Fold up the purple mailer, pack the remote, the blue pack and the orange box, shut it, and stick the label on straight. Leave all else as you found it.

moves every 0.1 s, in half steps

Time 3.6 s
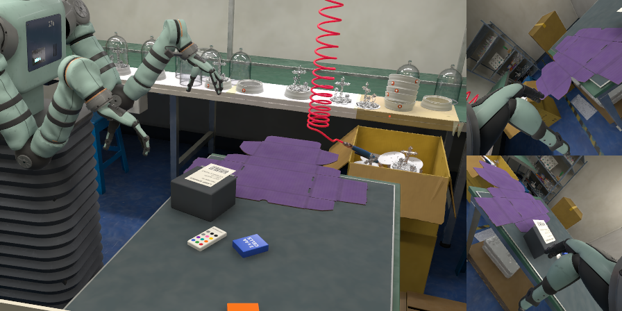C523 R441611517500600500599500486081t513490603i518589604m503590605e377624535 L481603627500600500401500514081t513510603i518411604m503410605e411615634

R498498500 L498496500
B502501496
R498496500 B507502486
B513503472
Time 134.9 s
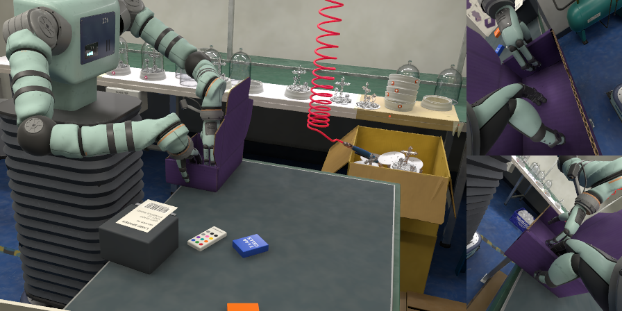C523 R477638537505600508542491590018t513532604i519562604m504564604e397598501 L487638570494595532483468593064t513499605i518425605m504421604e474589650

Li500494500
R501510506
R501506508495500505500 Lm500501502
R501502508493500505500 Li500494499
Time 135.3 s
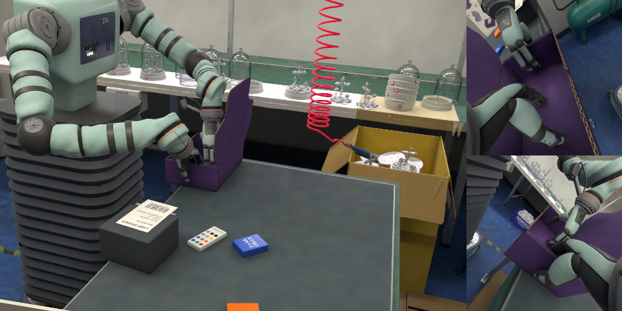C523 R477638537504600507543492590018t513531604i519561604m504564604e397598501 L487638570494595532483468593062t513499605i517424606m504424606e474589650

R501498510492500503500 Lm500500501
R501498510498500500500t505533479 Li500493499m500499501
R501498506508500497500 Li500492499
R500498502515500494500 Lm500498501
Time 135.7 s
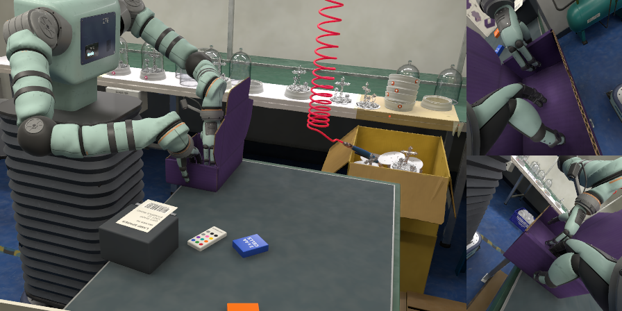C523 R477638537505600508543490590018t513530604i518560604m504562604e397598501 L487638570494595532483467593062t513499605i518425606m504424606e475589650

R498498502517498492500 Lm500498501
R498498502517498492500 Li500491499m500498501
R498498502519500491500 Li500491498m499497500
R498498502519500491500
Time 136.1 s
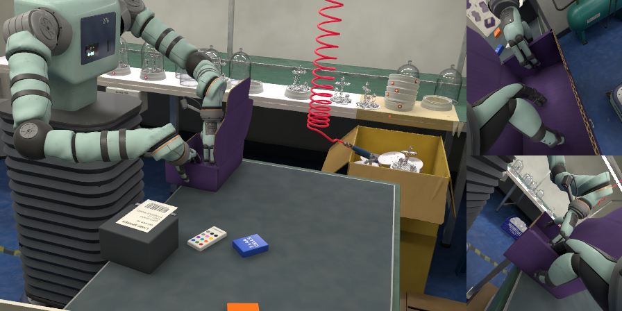C523 R477638537511597522541475588017t513532603i519561605m504563605e393601502 L487638570494595532483467593063t513499605i518424606m504424606e475589651

R498496502519500491500t505532481m500492497
R501496504515500492500 Li501491499m499497501
Rt504529482 Li501490499
R501494508498500500500 Lm499496501
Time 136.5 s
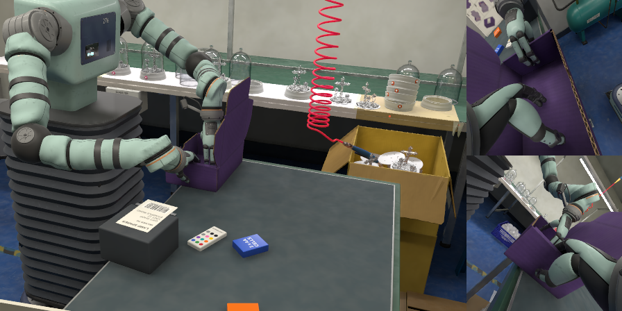C523 R477639536516593532540465585012t513535602i518558604m504561604e391604504 L487638570494594532483467593063t513499605i517424605m504424605e475589651

R503496510487500506500
R504500512479500511500 Li501490498
R504502512477500511500 Li501490498
R504504512477498511500
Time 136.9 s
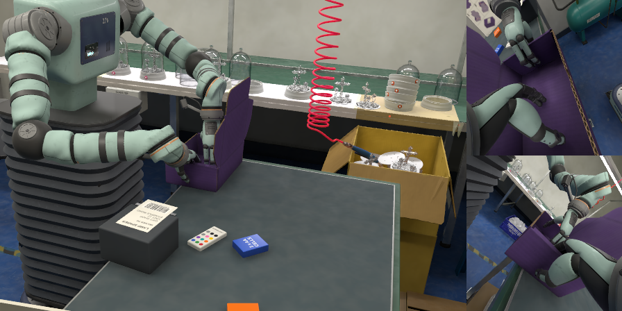C523 R477639536510598519542478588011t513535602i518557604m504560603e394601502 L487638571494594532483467593064t513499605i518423605m504423605e475589651

R504508512477498511500 Lm499496501
R503510510481500509500
R501508508489500506500 Li501493499
R501510508 Li501495500m499496500
